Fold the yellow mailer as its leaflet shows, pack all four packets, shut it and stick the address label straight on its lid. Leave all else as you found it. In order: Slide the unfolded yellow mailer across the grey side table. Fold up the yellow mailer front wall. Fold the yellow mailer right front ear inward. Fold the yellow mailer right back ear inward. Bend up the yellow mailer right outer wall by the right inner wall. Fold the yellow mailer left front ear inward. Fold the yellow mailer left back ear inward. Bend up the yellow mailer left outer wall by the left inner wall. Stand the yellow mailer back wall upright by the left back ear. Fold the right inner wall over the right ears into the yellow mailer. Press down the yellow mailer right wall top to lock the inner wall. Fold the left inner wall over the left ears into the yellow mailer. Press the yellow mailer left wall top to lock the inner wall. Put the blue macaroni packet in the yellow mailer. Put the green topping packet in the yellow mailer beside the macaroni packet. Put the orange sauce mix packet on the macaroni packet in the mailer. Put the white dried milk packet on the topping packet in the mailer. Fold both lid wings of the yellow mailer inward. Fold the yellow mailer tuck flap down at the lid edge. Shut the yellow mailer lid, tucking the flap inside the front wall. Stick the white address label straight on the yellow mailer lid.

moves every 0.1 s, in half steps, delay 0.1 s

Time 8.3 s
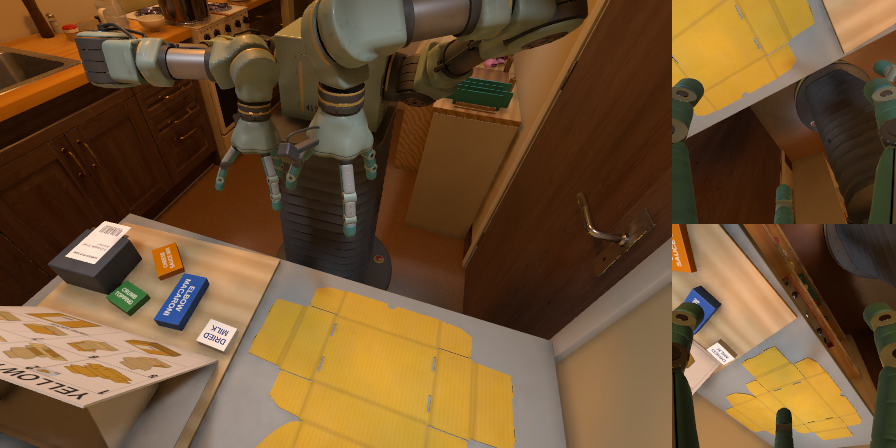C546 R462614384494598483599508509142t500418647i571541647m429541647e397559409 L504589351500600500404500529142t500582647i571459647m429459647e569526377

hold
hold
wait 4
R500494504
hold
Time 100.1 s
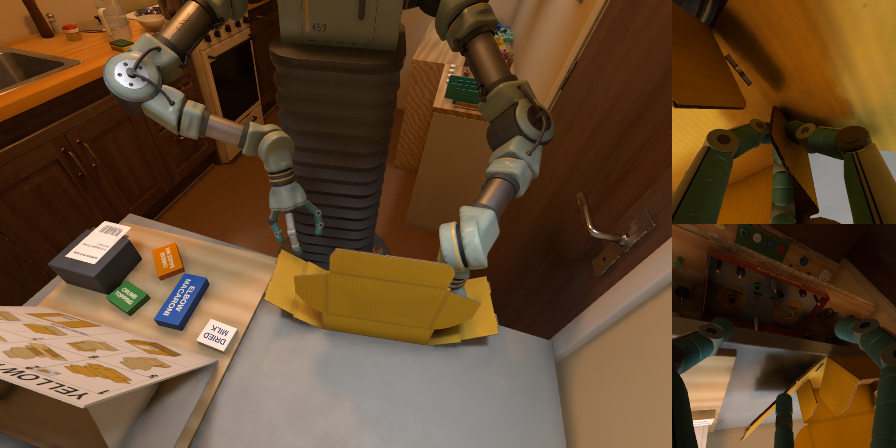C546 R481655382522590462587464467098t500443647i549529647m451529647e406570404 L554659331498600497598501479000t500509643i505496643m495496642e592581390

R567474484472522516500
R572478481473524518500
R576480480472524516500
R575484478471516514500e609544488
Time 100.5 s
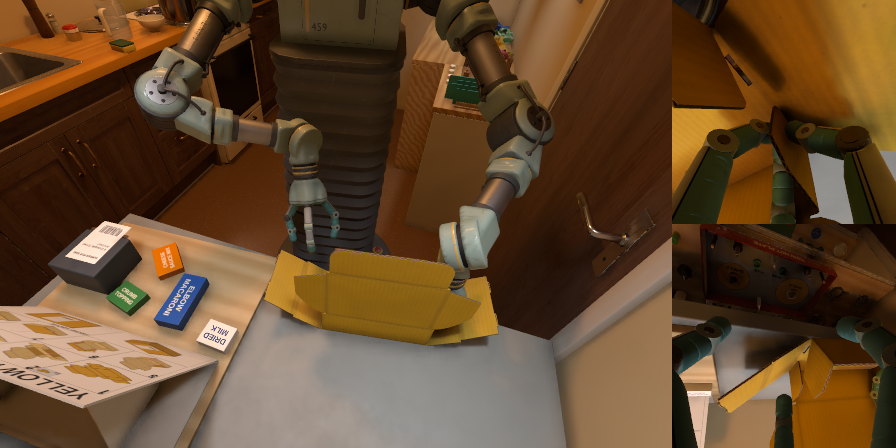C546 R490651380512585449586466463102t500441647i551530647m449530647e419576401 L554659331498600497598501479000t500509643i505496643m495496642e591580390

R569486478470506512500
R547490483
hold
R511496495
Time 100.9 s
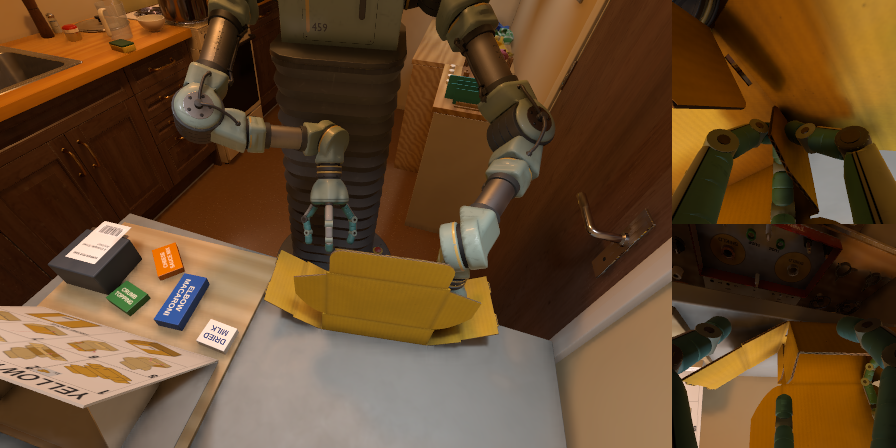C546 R501649376502577436587467463102t500441647i551530647m449530647e434582400 L554659331498600497598501479000t500509643i505496643m495496642e591581390

hold
R500498500498500501500
hold
hold
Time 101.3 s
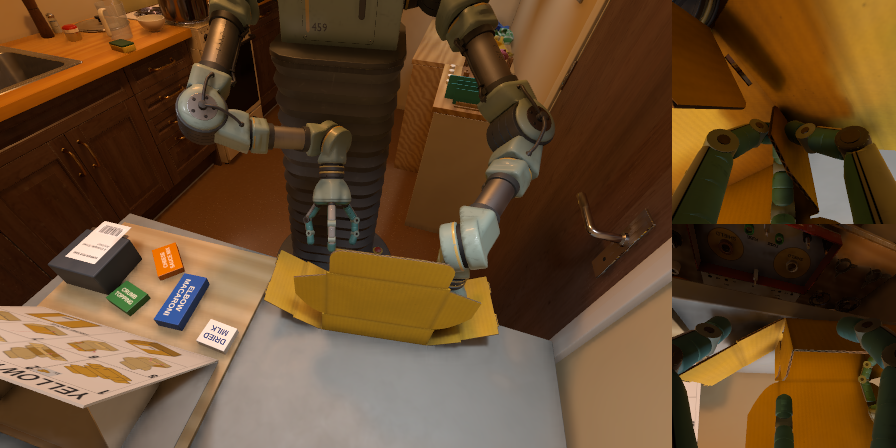C546 R502649375502576435587466463102t500441647i551530647m449530647e436583400 L554659331498600497598501479000t500509643i505496643m495496642e591581390

hold
R458490502506502493500t500502500
R415482503514504488500t500506500i495497500m505497500
R378476502521508483500t500503500i497498500m502499500e359436510
R364474501525508481500t500505500i494496500m506497500e346424520
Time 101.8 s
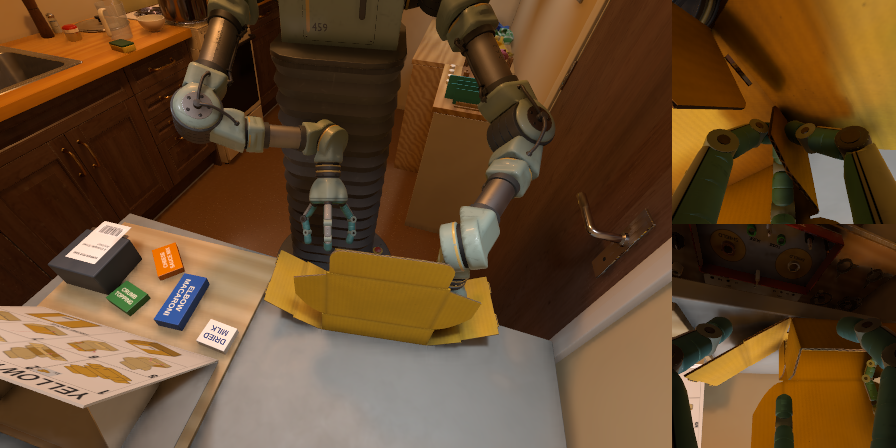C546 R498648376503577437586466462099t500443647i550529647m450529647e431581400 L554659331498600497598501479000t500509643i505496643m495496642e591581390

R368482500530504477500t500511499i486492499m513492499e346414531
R376490499533498476500t500499500i498499500m502499500e349410542
R392502495534494473500i504503500m496502500e368416547
R413514493532492474500
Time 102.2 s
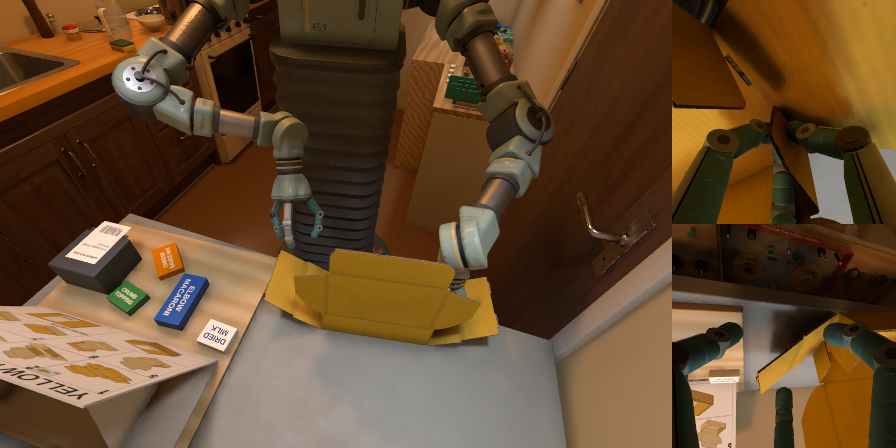C546 R478646376510585448581463455079t500451646i540523646m459524647e408570403 L554659331498600497598501479000t500509643i505496643m495496642e591581390

R442530489529494475500
R468544489524496479500i502501500
R496546491515498485500
R517540493510498492500
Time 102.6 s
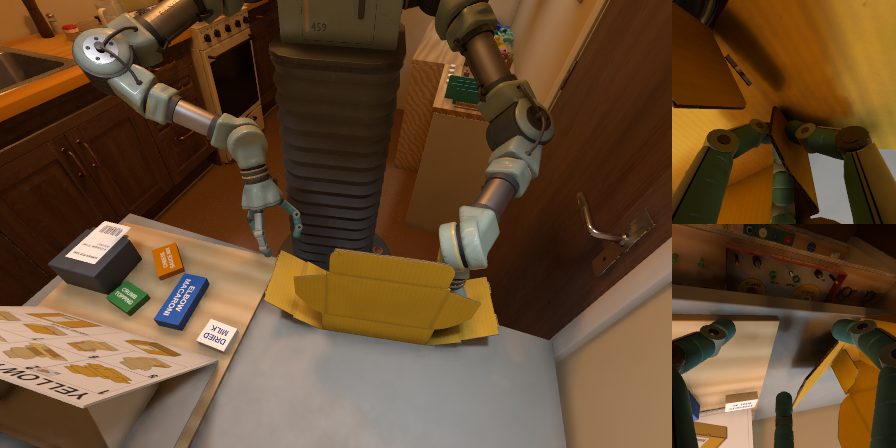C546 R467649375522590462578460451094t500445647i547528647m452528647e394562409 L554659331498600497598501479000t500509643i505496643m495496642e591580390

R533520495
R545500493
R553486491497500503500
R557480492490500508500t500499500i502500500m499501500
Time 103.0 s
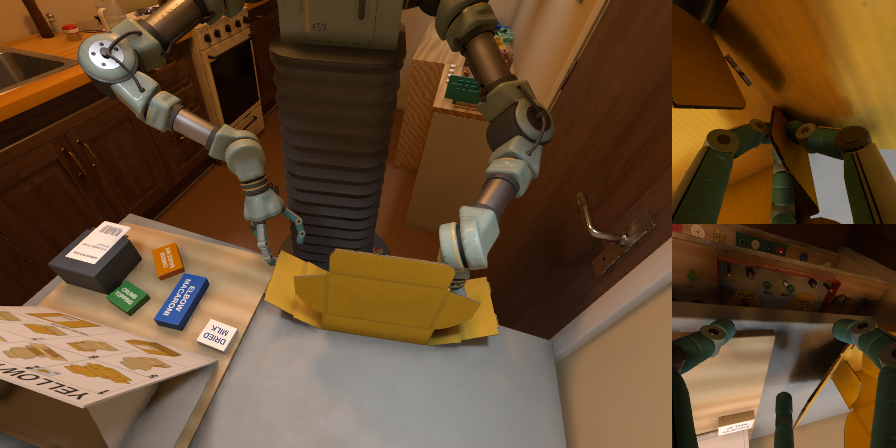C546 R470654374526590466577459450094t500445647i547528647m452528647e397564408 L554659331498600497598501479000t500509643i505496643m495496642e591580390

R555482491482496514500
R549486493477488518500t500497500i503502500m497502500
R539492495473476520500m497502500
R530496494474468521500t500497500i502502500m497502500e537506479
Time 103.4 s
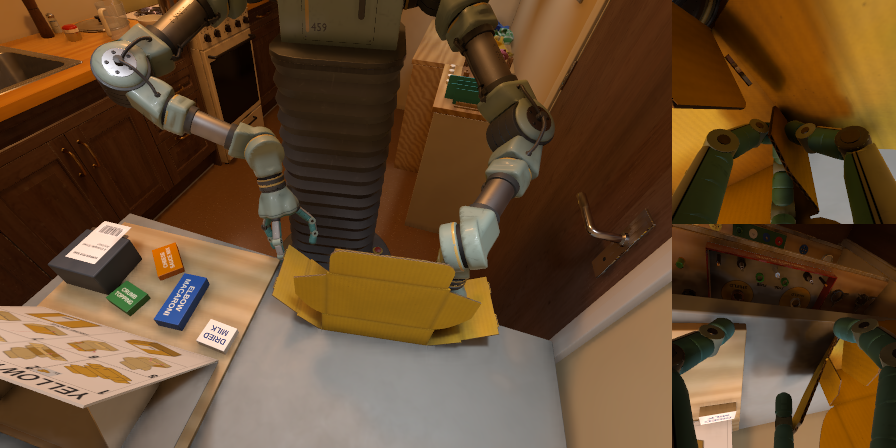C546 R478652373522589461580461454097t500443647i549528647m451528647e404566404 L554659331498600497598501479000t500509643i505496643m495496642e591580390

R531498496476472521500m498502500e539508480
R539496495476482521500
R553492491477500518500
R565488491476512514500
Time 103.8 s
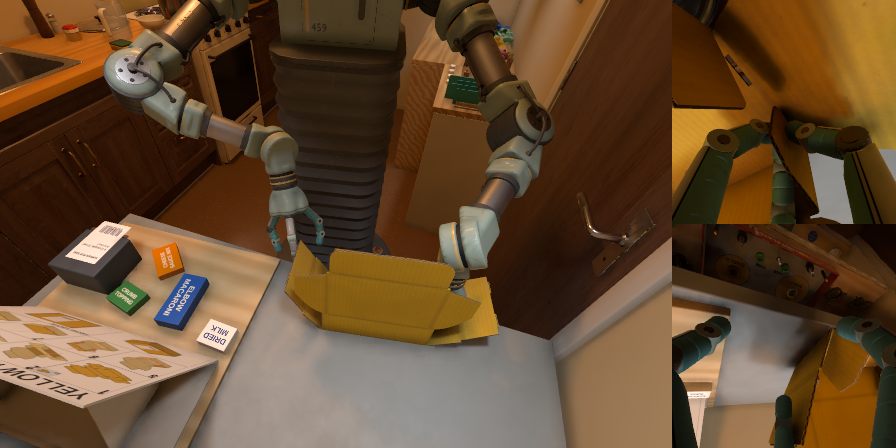C546 R483651372519586452589464471103t500441647i551530647m448530647e410568401 L554659331498600497598501479000t500509643i505496643m495496642e592581390

R573486488472512511500
R570486486471504508500m500501499
R552490490476498505500m501501499
Re531512496
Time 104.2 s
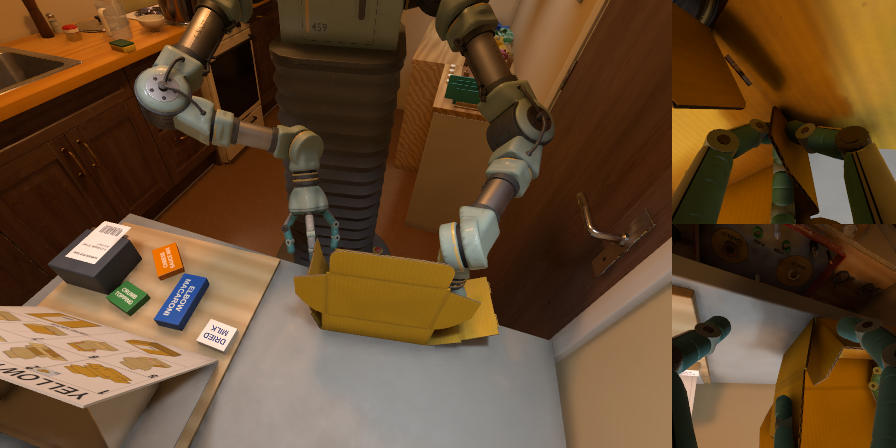C546 R491650370511581442590467471103t500441647i551530647m447530647e422575399 L554659331498600497598501479000t500509643i505496643m495496642e591581390

R512496497m501501500
hold
hold
hold
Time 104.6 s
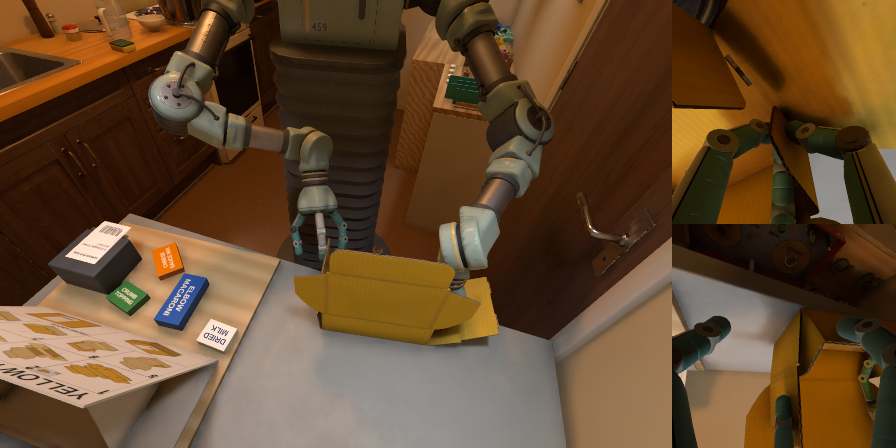C546 R496649369511576436591466475102t500441647i551530647m449529646e426577399 L554659331498600497598501479000t500509643i505496643m495496642e591580390

hold
hold
R498500501
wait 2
R500500500
hold
Rm500501501
hold
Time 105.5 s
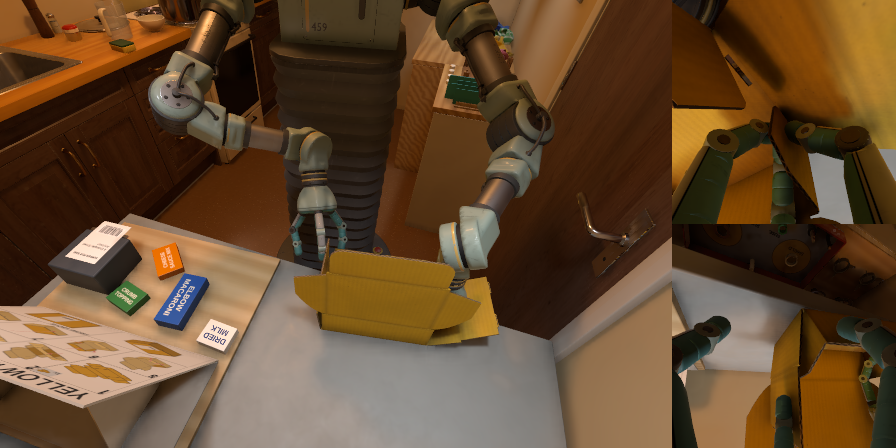C546 R496649369511576436591466475103t500441647i551530647m448530647e425577399 L554659331498600497598501479000t500509643i505496643m495496642e591580390

R502498499500502500500m501500501
R510496498500516500500t500504500i495497500m506497500
R518496497499532498500t500509500i490494500m512494500
R526494496500546496500t500515499i482489499m519489498
R533494495500552496500t500515499i482489498m519490498e570550512
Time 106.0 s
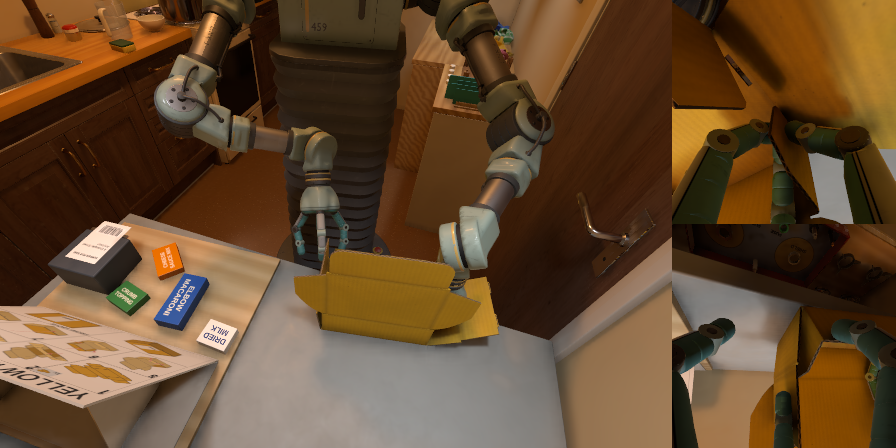C546 R497649368506576435588465467088t500447647i545526647m455525647e427579399 L554659331498600497598501479000t500509643i505496643m495496642e591580390

R534494493498554496500t500495500i507504500m493505500e579548513
R538494493497554499500i514509500m485510500e588546514
R541492490497554499500i517511500m482512500
R546492490498554501500i506505500m488509499
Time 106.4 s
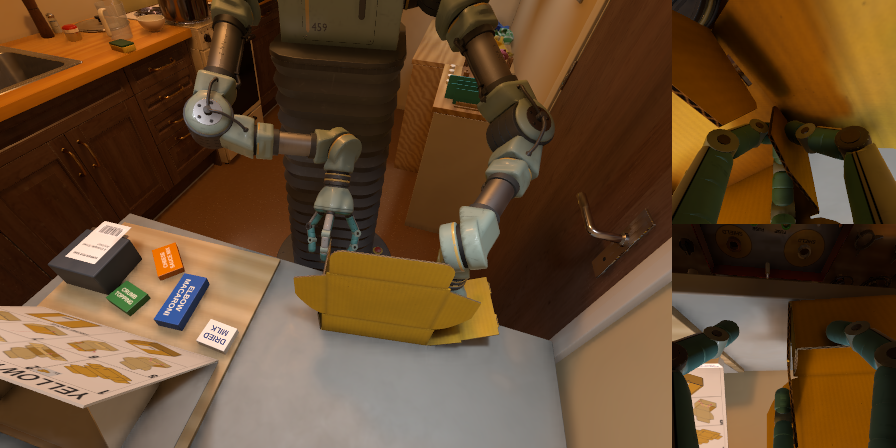C546 R501648367491576435577464447085t500448647i544524647m457524647e438586401 L554659331498600497598501479000t500509643i505496643m495496642e591580390

R549494488500550500500i502502500m493506499
R551496488501544497500i499501500
R556498488505534491500m500501500
R558502489510526483500i498502500m502500500
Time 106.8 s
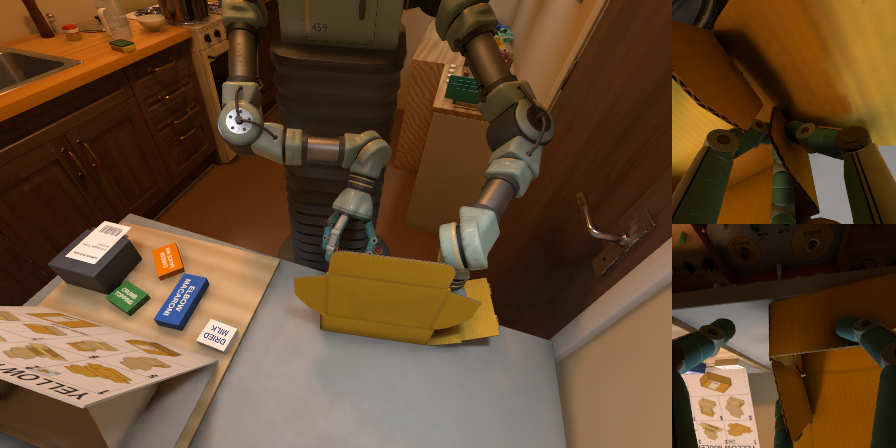C546 R508647366473576440558463427101t500445647i551527646m445531646e453592405 L554660331498600498598501479000t500509643i505496643m495496642e591581390

R559506491517518473500m505500500e541486494
R558508494523514467500i498504500m507500500e521482489
R553508493527510461500i498504500m510500501
R547508494531510459500i498505500m511500501
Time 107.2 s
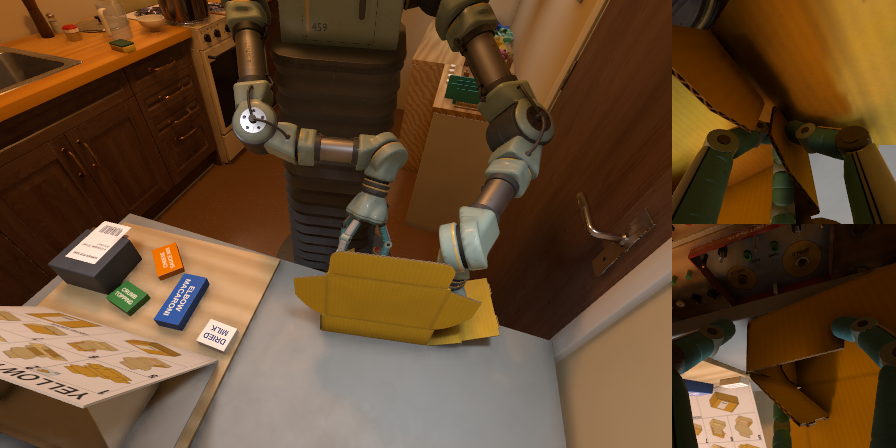C546 R516649365477584450545464418100t500445647i549526646m443530645e461592405 L554660331498600498598501479000t500509643i505496643m495496642e591580390

R536510494535508460500m512499501
R526512494537508459500i499504500m512499501
R513514495539506458500m511498501
R504516494540504460500m509497500
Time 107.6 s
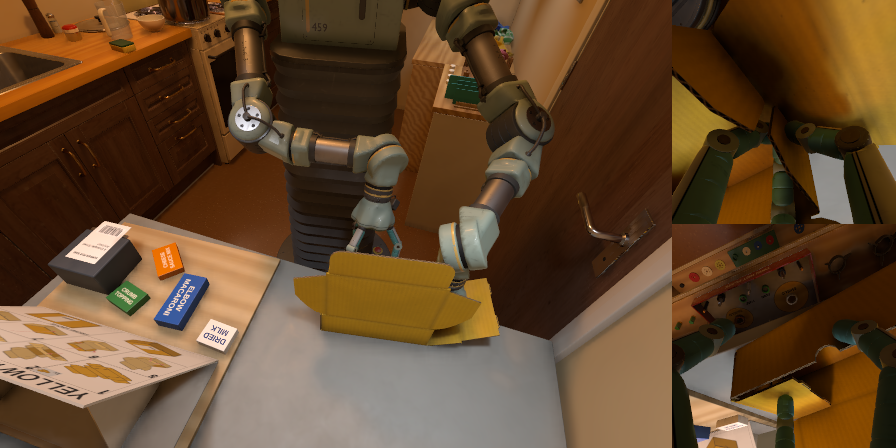C546 R522651365493594467534471411096t500444647i547528646m451531646e460590404 L554660331498600498598501479000t500509643i505496643m495496642e591580390

R494516496541502464500m506496500
R488518496543500467500i501502500
R477520496545498473500
R471524497545496477500m500497501
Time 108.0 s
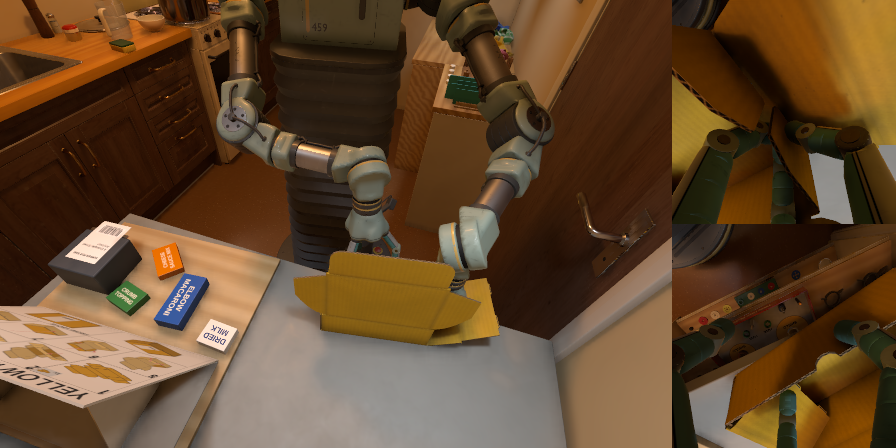C546 R523653365508598485530483406092t500444647i547529646m458529646e455590403 L554660331498600498598501479000t500509643i505496643m495496642e591580390

R472518496534496484500i500501501m498498501
Ri499500501m496498501
R487508499511500495500i496500501m494498501
Ri494499500m493498500
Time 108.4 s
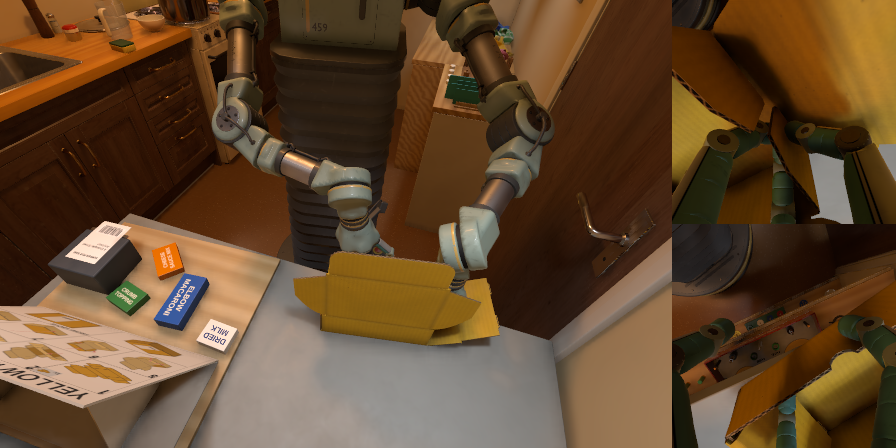C546 R520655365519598504531498405094t500444647i553529647m459528647e452590403 L554660331498600498598501479000t500509643i505496643m495496642e591580390

Ri493500500m493498500
Ri493500500m493499499
Ri493500500m493499499
hold
